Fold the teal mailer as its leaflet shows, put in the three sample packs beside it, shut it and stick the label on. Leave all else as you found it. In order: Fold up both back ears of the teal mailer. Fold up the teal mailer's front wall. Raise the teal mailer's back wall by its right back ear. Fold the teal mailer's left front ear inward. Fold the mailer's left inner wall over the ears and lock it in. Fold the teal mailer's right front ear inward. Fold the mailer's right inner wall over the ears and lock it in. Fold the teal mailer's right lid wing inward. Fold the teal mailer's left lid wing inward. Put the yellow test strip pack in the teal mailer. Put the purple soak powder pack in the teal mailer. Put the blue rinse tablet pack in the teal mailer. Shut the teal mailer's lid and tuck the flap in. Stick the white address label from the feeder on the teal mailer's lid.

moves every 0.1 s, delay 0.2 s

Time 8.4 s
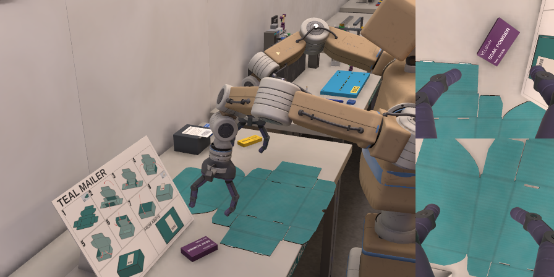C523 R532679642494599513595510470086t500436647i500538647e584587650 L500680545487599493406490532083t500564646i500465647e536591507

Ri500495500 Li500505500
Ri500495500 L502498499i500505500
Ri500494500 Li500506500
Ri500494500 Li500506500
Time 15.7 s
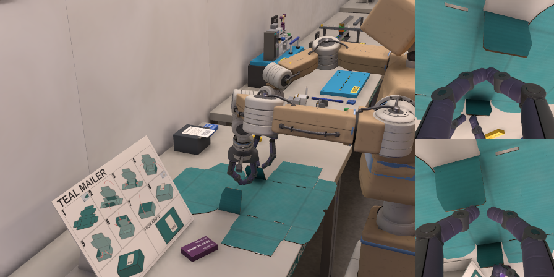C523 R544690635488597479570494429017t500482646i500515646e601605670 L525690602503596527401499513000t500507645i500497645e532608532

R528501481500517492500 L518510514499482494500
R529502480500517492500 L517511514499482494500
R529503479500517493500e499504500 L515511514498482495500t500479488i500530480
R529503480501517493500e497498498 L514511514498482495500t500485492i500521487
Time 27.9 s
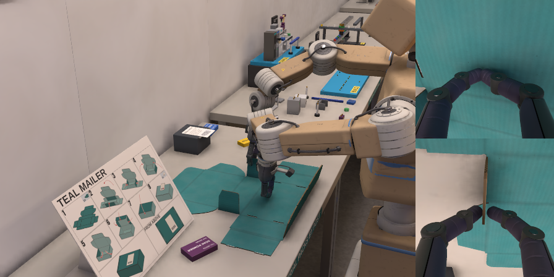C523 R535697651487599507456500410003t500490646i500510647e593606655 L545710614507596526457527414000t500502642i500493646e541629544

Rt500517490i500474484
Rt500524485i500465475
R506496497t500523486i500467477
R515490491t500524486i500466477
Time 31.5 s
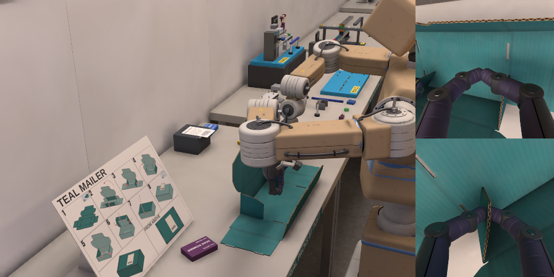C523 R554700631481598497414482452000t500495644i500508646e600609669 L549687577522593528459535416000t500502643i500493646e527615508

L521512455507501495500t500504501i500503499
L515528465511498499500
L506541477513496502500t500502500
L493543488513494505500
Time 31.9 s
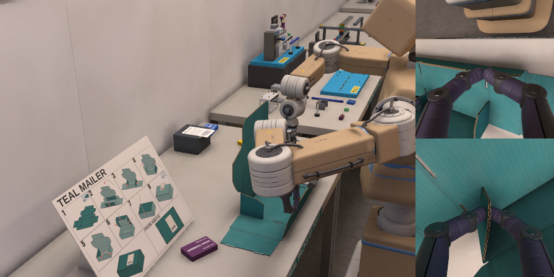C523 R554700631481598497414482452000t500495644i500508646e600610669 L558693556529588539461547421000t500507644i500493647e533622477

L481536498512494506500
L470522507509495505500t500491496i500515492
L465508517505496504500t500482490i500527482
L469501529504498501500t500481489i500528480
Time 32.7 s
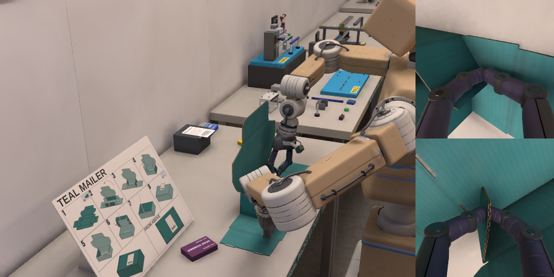C523 R554700631481598497414482452000t500495644i500508646e600610669 L541708568521578559466562430000t500506643i500495645e536634476

L526499534499503496500i500499500
L536499524499502497500t500501500e498507524
L539499513t500491496i500512494
L526498506t500482490i500525484
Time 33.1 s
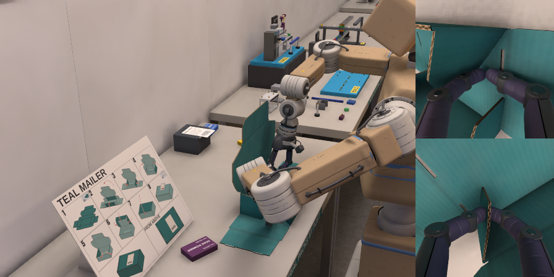C523 R554700631481598497414482452000t500495644i500508646e600609669 L548708582528576558466565431000t500510644i500494645e534638488

L511499502t500481489i500526482
Lt500489494i500517490
Lt500496498i500507497
Lt500503501i500497502
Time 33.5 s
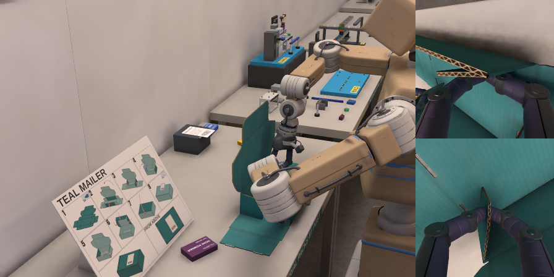C523 R554700631481598497414482452000t500495644i500508646e600609669 L557708584528576558467564431000t500507643i500496644e534640491

Lt500503501i500496502
hold
L498498500499501501500t500501500
L481494496497504505500t500503501i500496501
L463489490496508509500t500508501i500491501
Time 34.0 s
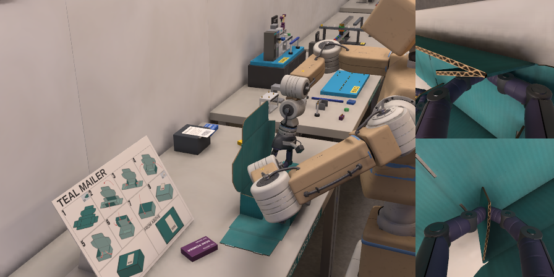C523 R554700631481598497414482452000t500495644i500508646e600609669 L557708584528576558467564431000t500510644i500494645e534640491

L460488482495511511500t500510502i500488501
L468490476494512511500
L476493475494514512500
L483495479495515511500t500501500i500498500
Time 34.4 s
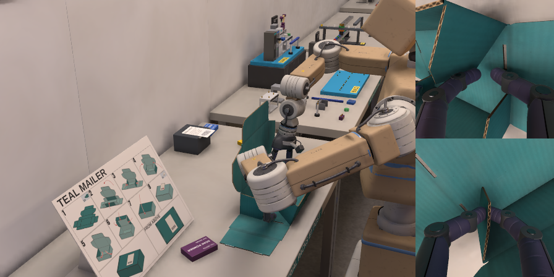C523 R554700631481598497414482452000t500495644i500508646e600609669 L545705579525582551453557432015t500517645i500486646e531633491

L486496482495515510500
L488496483495515510500t500499500
L490496484495515510500i500501500
L491497485495516510500
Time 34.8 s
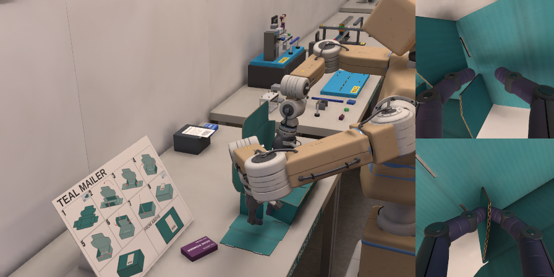C523 R554700631481598497414482452000t500495644i500508646e600609669 L535703568521590538429541442023t500520645i500481647e529624490

L491498485494516509500
L491497485494516509500t500499501i500501500
L492497486495516509500e497487506
L492498487495516508500t500499500
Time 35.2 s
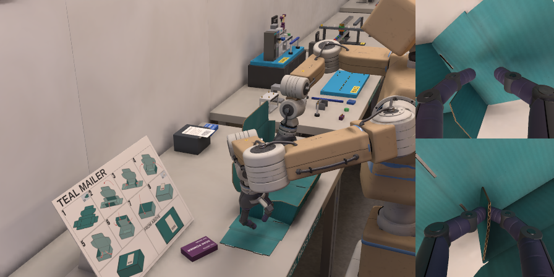C523 R554700631481598497414482452000t500495644i500508646e600609669 L531703561516595527413526458022t500520646i500481647e528620492

L492499487494516507500
L493499487493516506500
L494500488493516506500
L494501489493517505500e498490514
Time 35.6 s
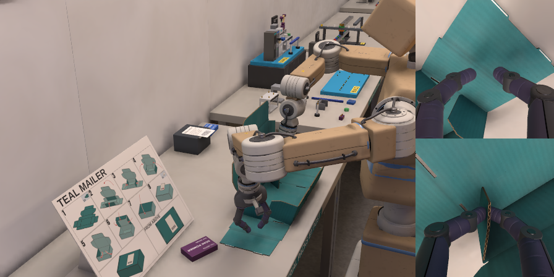C523 R554700631481598497414482452000t500495644i500508646e600610669 L527702555511598517404514476020t500518646i500482647e528616493

L494501490492517505500e499486515
L494501490492517505500e499484517
L494502490493517504500e499486516
L494501489493517504500
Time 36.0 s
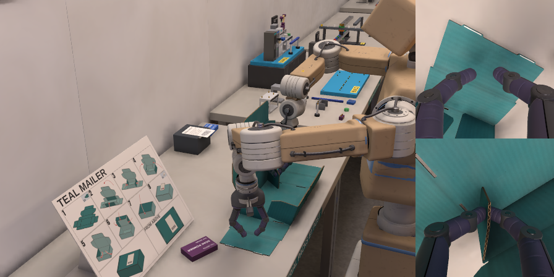C523 R554700631481598497414482452000t500495644i500508646e600609669 L524703549506600505400506500020t500518646i500482647e527612498

L495501490492516505500
L495502490492516505500
L495502490493517504500
L495501490493516504500
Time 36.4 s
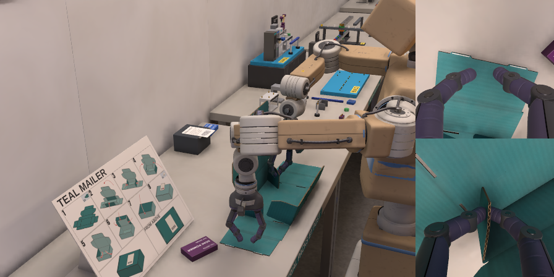C523 R554700631481598497414482452000t500495644i500508646e600609669 L521704544500600493403501524020t500518646i500482647e526608504

L497500494495510503500
L499499498
hold
hold
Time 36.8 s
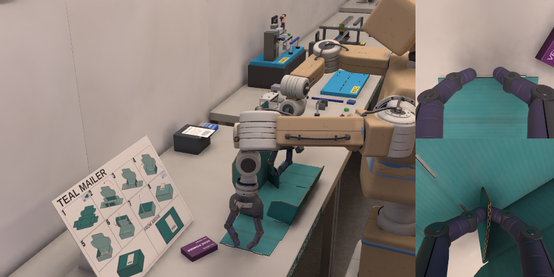C523 R554700631481598497414482452000t500495644i500508646e600609669 L519705540493599485410500544020t500518646i500482647e527607507

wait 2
L502499502
hold
L502499502
hold
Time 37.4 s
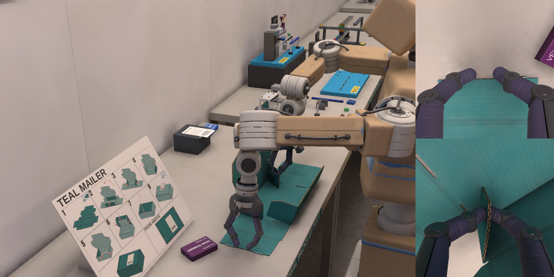C523 R554700631481598497414482452000t500495644i500508646e600609669 L519705540492598484410500544020t500518646i500482647e527607508

hold
hold
L500508502499501500500
L499517505498502501500
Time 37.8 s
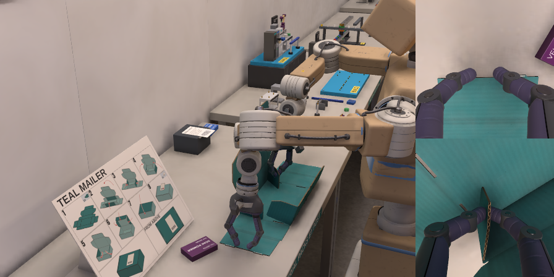C523 R554700631481598497414482452000t500495644i500508646e600609669 L519706541492598484410500544020t500518646i500482647e527607508

L500513506
L503504507
L504501507
L504501506502500499500t500501501
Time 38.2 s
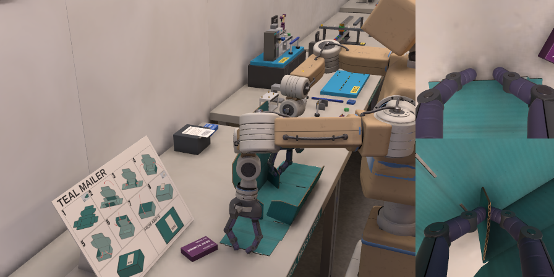C523 R554700631481598497414482452000t500495644i500508646e600609669 L519710543491598482411500545019t500518645i500483646e527611512

L503501503508500496500
L501501501514500493500t500502501i500498501
L501500500517500491500
L501497500518500490500
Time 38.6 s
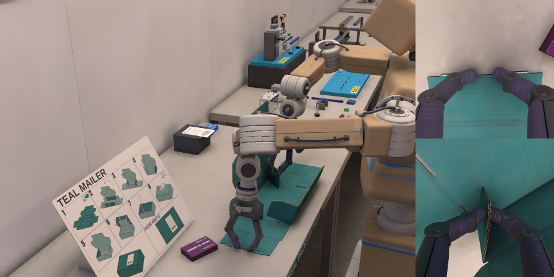C523 R554700631481598497414482452000t500495644i500508646e600609669 L519710543496600492411500545018t500517646i500483646e526611505

L502491501518500490500
L502484503518501491500t500502501i500498501
L503475505518501491500t500502501
L505467509518500491500
